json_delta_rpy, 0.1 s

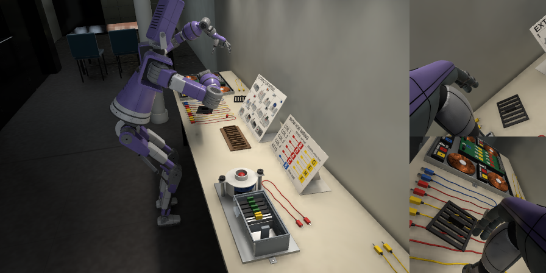R 374 75 127, -1 -1 -100, 35 94 -1, 48, tips 15 16 125, 23 77 126, 6 80 126, -10 40 66. L 541 318 369, 0 0 -100, -99 15 0, 96, tips 15 12 123, 24 -105 124, 6 -106 125, -10 -40 66. Base. Camera 41 -1719 883, 14 86 -49, 98 -20 -6

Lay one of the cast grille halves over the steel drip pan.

{"right": {"position": {"x": 1.2, "y": 20.9, "z": -7.8}, "grip": 0.30, "thumb": {"thumb_x": 0.0, "thumb_y": 3.5, "thumb_z": -0.1}, "index": {"index_x": 0.0, "index_y": -2.5, "index_z": 0.0}, "middle": {"middle_x": 0.0, "middle_y": -3.7, "middle_z": 0.0}}}
